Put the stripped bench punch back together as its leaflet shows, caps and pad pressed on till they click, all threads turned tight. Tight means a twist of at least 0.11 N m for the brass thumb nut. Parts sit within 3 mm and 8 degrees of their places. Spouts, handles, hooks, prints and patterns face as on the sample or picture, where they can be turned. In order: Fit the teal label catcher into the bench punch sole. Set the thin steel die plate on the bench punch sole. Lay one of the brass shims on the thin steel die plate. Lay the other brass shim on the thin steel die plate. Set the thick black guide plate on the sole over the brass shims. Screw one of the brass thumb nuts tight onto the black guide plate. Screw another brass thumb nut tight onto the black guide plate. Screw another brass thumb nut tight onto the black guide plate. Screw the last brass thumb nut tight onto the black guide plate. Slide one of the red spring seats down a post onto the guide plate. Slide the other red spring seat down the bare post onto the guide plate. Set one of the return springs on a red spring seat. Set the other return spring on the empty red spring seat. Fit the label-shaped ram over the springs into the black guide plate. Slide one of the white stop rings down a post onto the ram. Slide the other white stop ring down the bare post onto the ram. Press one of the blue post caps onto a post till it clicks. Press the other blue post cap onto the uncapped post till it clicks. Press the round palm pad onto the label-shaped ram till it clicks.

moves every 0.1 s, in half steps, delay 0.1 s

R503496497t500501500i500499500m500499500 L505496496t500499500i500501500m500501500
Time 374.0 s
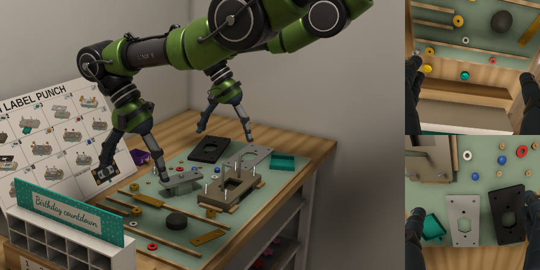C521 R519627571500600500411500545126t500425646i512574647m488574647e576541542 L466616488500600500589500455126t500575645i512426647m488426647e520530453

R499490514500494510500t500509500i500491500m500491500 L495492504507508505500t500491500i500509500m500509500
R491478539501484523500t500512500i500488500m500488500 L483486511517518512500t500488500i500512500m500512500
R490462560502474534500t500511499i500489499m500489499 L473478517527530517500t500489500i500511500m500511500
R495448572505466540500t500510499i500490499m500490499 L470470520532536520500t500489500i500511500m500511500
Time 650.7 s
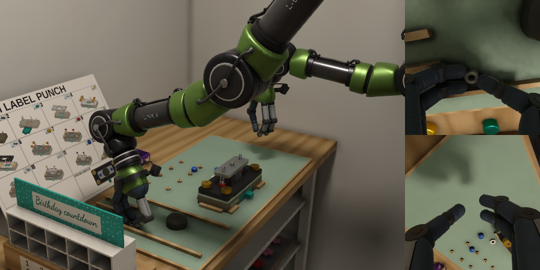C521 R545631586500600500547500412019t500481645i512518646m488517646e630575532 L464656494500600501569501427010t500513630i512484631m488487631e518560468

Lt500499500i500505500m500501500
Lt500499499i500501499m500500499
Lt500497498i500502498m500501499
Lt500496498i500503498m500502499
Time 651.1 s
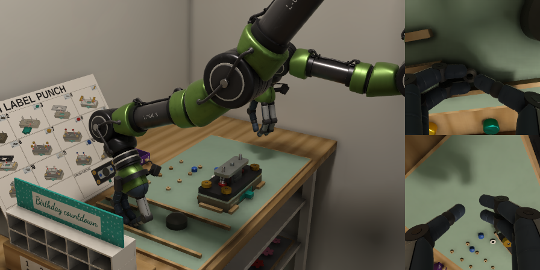C521 R545631586500600500547500412019t500481645i512518646m488517646e631575532 L464655494500600501569501427005t500510630i512485631m488490631e518560468

Li500504499
hold
Lt500499499m500502500
Lt500498499i500505499
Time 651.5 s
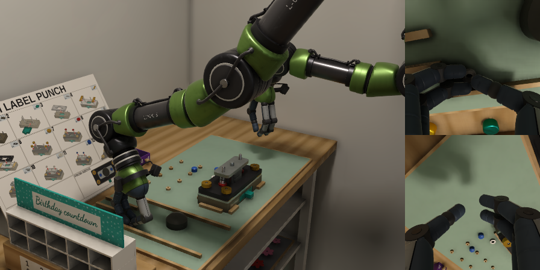C521 R545631586500600500547500412019t500481645i512518646m488517646e631575532 L464656494500600501569501427002t500507628i512484630m488492629e518560468

Li500506498m500502499
Lt500497498
hold
L507502496
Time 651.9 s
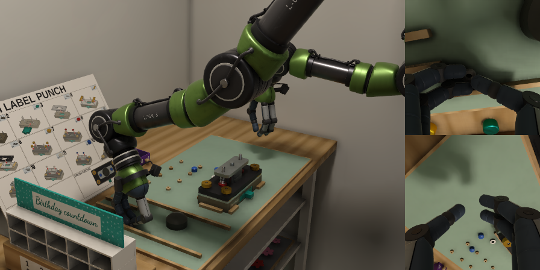C521 R545631586500600500547500412019t500481645i512518646m488517646e630575532 L464656494500600501569501427001t500507628i512484630m488494629e518560468

L507496496t500497499m500500501
L505484497
L505470497i500507497
L511458503504494507500
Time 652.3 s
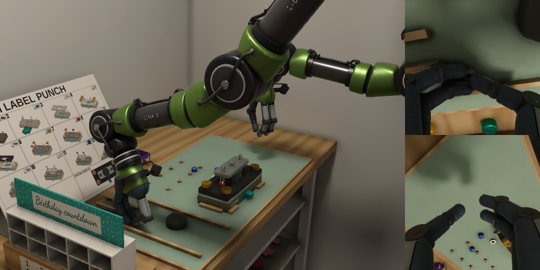C521 R545631586500600500547500412019t500481645i512518646m488517646e630575532 L464655494500600501569500427000t500507628i512484631m488494629e519561468

L528454511514486519500
L546454521523476530500
L571452536528456530500
L595446552531432523500
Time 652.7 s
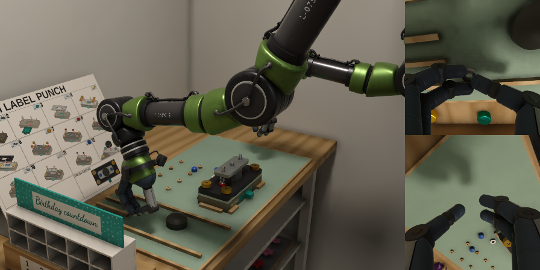C521 R545631586500600500547500412019t500481645i512518646m488517646e631575532 L466649495494600505572507431000t500507628i512484631m488495629e531568461

L614444564529414508500
L623442571525404492500
L623440575516406476500
L624440577506412464500
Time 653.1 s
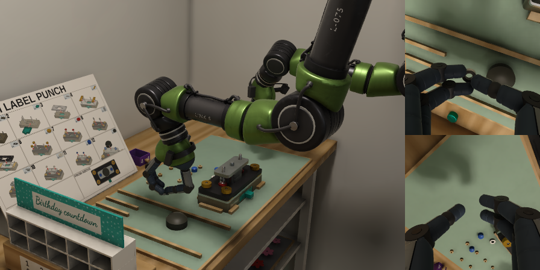C521 R545631586500600500547500412019t500481645i512518646m488517646e630575532 L484639506477596514593526473000t500507628i512484631m488495629e550574452

L621442576495424461500
L616444572487438459500
L602450564486448469500
L586460553489456478500
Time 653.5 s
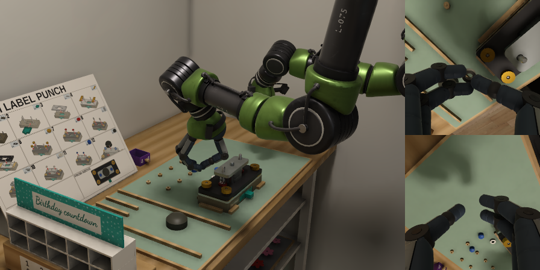C521 R545631586500600500547500412019t500481645i512518646m488517646e630575532 L504629518492599506598507519000t500507628i512484631m488495629e554574452

L560480536494468490500
L536504520500480496500
L516514507
Li500508496
